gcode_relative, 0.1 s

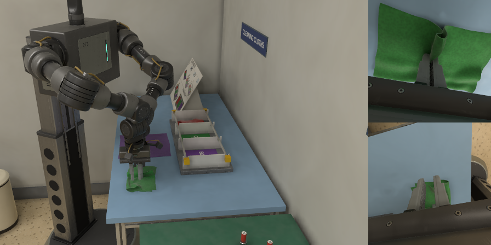R 457 -251 908, 0 0 -100, -86 -51 0, 16. L 391 -107 814, 0 0 -100, 46 -89 0, 3. Base. Camera 1083 -1252 1662, -36 84 -41, 92 40 1

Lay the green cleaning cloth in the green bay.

T2 G91 G1 X0.0 Y0.0 Z0.0 A0.0 B0.0 C0.0 S4.6
